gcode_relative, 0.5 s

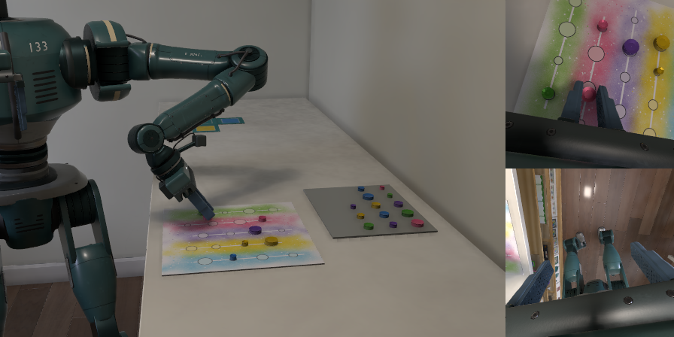R 347 -61 281, 0 0 -100, 0 -100 0, 110. L 307 346 34, 17 56 -81, 96 -28 0, 20. Base. Camera 1334 -53 510, -85 42 -33, 45 90 0

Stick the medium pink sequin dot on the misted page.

T2 G91 G1 X2.1 Y6.9 Z-14.3 A0.0 B0.1 C0.5 S35.2
